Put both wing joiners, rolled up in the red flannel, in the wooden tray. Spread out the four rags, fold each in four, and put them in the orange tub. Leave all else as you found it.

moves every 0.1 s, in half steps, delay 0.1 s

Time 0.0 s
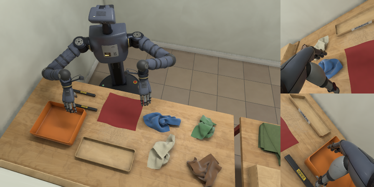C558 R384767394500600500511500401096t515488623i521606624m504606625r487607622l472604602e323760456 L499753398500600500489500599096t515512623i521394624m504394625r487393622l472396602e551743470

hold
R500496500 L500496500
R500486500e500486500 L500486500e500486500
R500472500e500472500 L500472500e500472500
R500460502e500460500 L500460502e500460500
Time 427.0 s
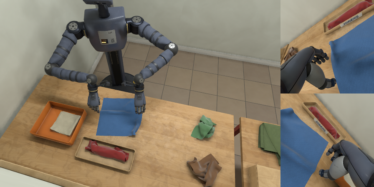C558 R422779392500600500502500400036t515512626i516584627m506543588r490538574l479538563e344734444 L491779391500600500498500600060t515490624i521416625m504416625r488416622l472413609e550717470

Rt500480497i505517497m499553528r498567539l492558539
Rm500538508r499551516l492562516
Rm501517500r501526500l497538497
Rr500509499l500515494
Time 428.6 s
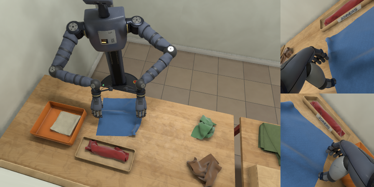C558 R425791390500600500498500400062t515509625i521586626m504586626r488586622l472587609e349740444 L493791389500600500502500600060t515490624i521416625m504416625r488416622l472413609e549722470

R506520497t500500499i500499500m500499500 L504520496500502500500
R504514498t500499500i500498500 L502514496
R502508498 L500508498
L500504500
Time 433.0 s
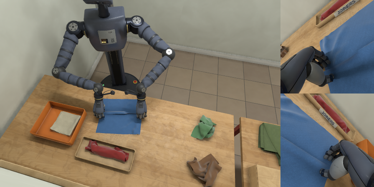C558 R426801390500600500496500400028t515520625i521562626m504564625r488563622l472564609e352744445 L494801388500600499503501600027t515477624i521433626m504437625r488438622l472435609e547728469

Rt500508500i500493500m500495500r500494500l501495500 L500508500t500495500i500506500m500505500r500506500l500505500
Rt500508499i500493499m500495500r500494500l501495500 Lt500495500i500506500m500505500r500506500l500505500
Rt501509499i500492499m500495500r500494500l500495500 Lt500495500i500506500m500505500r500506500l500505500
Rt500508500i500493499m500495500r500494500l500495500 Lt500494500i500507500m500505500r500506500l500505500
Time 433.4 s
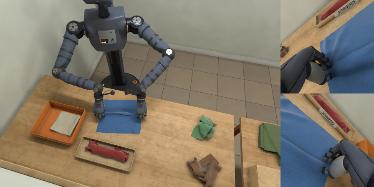C558 R426801390500600500496500400014t515527625i521553626m504558625r488555622l473558609e352744445 L494801388500600499503501600015t515471624i521440626m504443625r488446622l472442609e547728469

Ri500494499m500495500r500494500l500495500 Lt500494500i500507499m500505500r500506499l500505500
Rt500502500m500494500r500495499l500495500 L502508502502502500500t500494500i500508499m500505500l500506500
Rm500494500l500495500 Lt500494500i500508499m500505500
Rm500494499 Lt500492499i500503499m500506499r500501500
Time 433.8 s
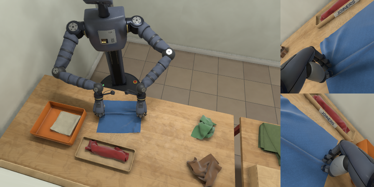C558 R426800389500600499496499400006t515530625i521549625m504552626r488548622l472551609e352744445 L494801388500600499504501600005t515467625i521446626m504448626r488453621l472449610e547728470

Rt501510498m500499499r500499500 L502508500t501492498i500504499m500503499
R500506500t501516496i499495498m500499498 Lt501486496i499508498m501505498
Rt502521494i499492497m500497497 L502508500t502482494i499512496m501506497
hold
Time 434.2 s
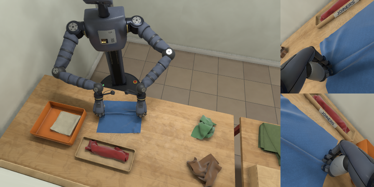C558 R426801390500600499496499400004t514532625i521549625m504552626r488547621l472549609e352744445 L494800388500600499504501600000t515464625i521448626m504450626r488453621l472451609e547728469

Lt502483494
L502508502
Lm501505498
hold
R498508498
Lm500505497
hold
R498506498
hold
R498508498
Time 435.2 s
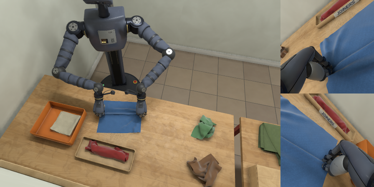C558 R427800390500600499496499400001t515535624i521550626m503551625r488547621l472549609e352744445 L494800388500600499504501600000t514462624i521451625m504451626r488453621l472451609e547728469

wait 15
R496500498 L502504500
R496494498 L502496500
R498486498 L502486502
R498478498502500500500 L500478502
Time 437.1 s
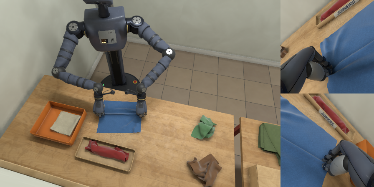C558 R426800389500600499496499400000t515536624i522550626m503551625r488547621l472549609e352744445 L494800388500600500504500600000t514462624i521451625m504451626r488453621l472451609e547727470

R498474498 L502472500500498500500
R498476498 L502474500
R498482500 L500480500
R498488500 L500488500
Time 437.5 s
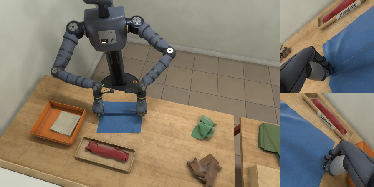C558 R426795389500600500496500400000t515536624i521550626m503551625r488547621l472549609e351742444 L494795388500600500503500600000t514462624i521451625m504451626r488453621l472451609e548725470

R500492500
L500498500
hold
hold
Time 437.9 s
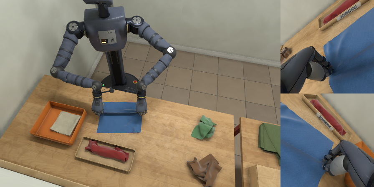C558 R426793389500600500496500400000t515536624i521550626m503551625r488547621l472549609e351741444 L494793388500600500503500600000t514462624i521451625m504451626r488453621l472451609e549724470

R498486500 L500484500
R498470504 L498468502
R499454506 L499452506
R499446510 L497446510
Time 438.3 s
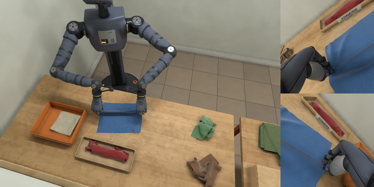C558 R426789390500600500496500400000t515536624i521550626m503551625r488547621l472549609e350740444 L494789388500600500503500600000t514462624i521451625m504451626r488453621l472451609e549723470

R497440512e491470491 L497438512e510466505
R496440518 L496438518
R492440523500498502500 L492438523
R492440527 L490440527
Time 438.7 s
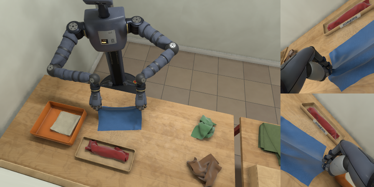C558 R425776393500600500497500400000t515536624i521550626m503551625r488547621l472549609e349735442 L493776392500600500503500600000t514462624i521451625m504451626r488453621l472451609e552717472

R491442529500498500500 L491442531502498500500
R491444531 L491444533
R489448535 L487448537500498500500
R486454541502498500500e484472501 L486452543e511474509
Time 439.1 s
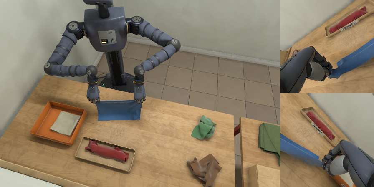C558 R423763399500600500498500400000t515536624i521550626m503551625r488547621l472549609e346730442 L491763398500600500502500600000t514462624i521451625m504451626r488453621l472451609e554712474

R484460548 L484462550e511478513
R483470554 L481470554e507482511
R482480552 L480480552502498500500
R484488546 L484488548502498500500
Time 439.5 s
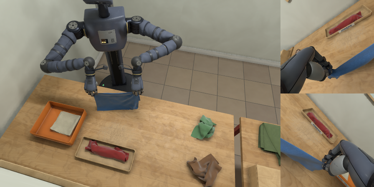C558 R420756410500600500499500400000t515536624i521550626m503551625r488547621l472549609e341725443 L487756409500600500501500600000t514462624i521451625m504451626r488453621l472451609e556707477

R487488533500498500500 L489490535
R490494527 L492494527
R495498514 L495496514
R498500504
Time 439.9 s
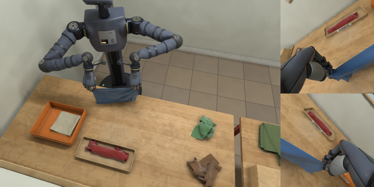C558 R417754417500600500500500400000t515536624i521550626m503551625r488547621l472549609e338725444 L485754416500600500501500600000t514462624i521451625m504451626r488453621l472451609e557706478

R500500500502500502500
hold
hold
R500500500
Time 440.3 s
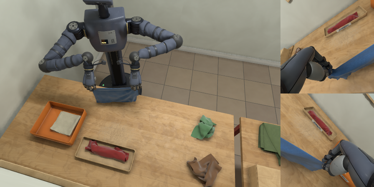C558 R417754417500600501499501400000t515536624i521550626m503551625r488547621l472549609e339725444 L485754416500600500501500600000t514462624i521451625m504451626r488453621l472451609e557706478

hold
hold
hold
L500500502
hold
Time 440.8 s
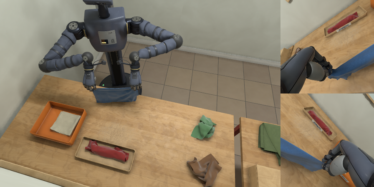C558 R417754417499600501499501400000t515536624i521550626m503551625r488547621l472549609e339725444 L485754416500600500501500600000t514462624i521451625m504451626r488453621l472451609e557706478

hold
R500512498 L500510498
R500524496502500500500e491508509 L500524496502500500500e496502498
R497534494504500500500e493506509 L499536494506500499500
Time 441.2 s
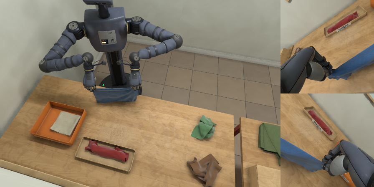C558 R417756417500600501500501400000t515536624i521550626m503551625r488547621l472549609e339726444 L485755416500600501501499600000t514462624i521451625m504451626r488453621l472451609e557707478

R499540490506500499500e491514509 L499540490506500501500
R499546486508500499500e497520506 L501546486506500499500
R500544480508500499500 L500542480506500499500
R500542474506500499500 L500544476508500499500
